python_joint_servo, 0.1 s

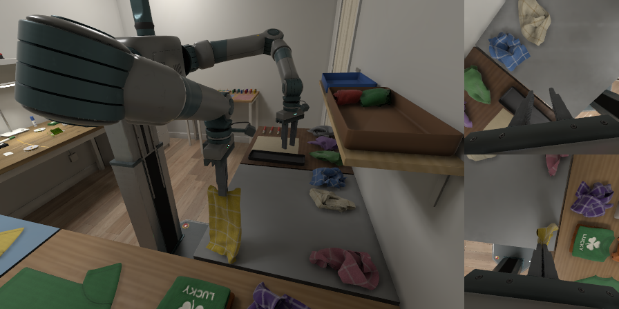R joints 102 53 -122 141 -103 72 88, 393 -260 972, 0 -3 -100, 0 -100 3, 2. L joints 101 35 -124 109 -91 60 32, 560 192 932, 0 0 -100, -64 -77 0, 41. Torso joints 794. Camera 591 -769 1377, -27 85 -46, 96 28 -5
right.servo_j([1.786, 0.924, -2.130, 2.461, -1.795, 1.259, 1.541])
right.gripper.move(0.002)
left.servo_j([1.756, 0.605, -2.171, 1.906, -1.587, 1.055, 0.563])
left.gripper.move(0.041)
torso.move(0.794)

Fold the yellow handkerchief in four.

right.servo_j([1.750, 0.812, -2.127, 2.456, -1.829, 1.264, 1.660])
right.gripper.move(0.000)
left.servo_j([1.759, 0.607, -2.170, 1.908, -1.585, 1.057, 0.563])
torso.move(0.793)
